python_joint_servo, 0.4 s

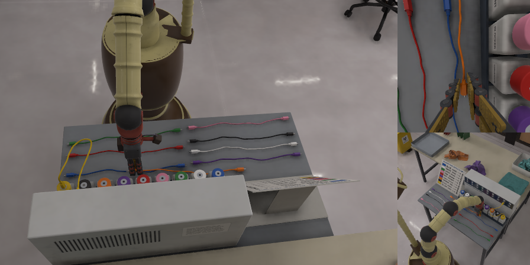R joints -9 12 51 70 2 43 85, 643 100 773, 7 3 -100, 97 22 7, 14. Torso joints 87. Base. Camera 1243 292 1904, -57 1 -82, -10 99 8
arm.servo_j([-0.150, 0.201, 0.895, 1.218, 0.032, 0.749, 1.475])
arm.gripper.move(0.014)
torso.move(0.087)
base.move(0.000, 0.000, 0.000)

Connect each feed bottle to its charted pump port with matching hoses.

arm.servo_j([0.071, -0.122, 1.061, 1.419, 0.674, 0.627, 1.012])
arm.gripper.move(0.000)
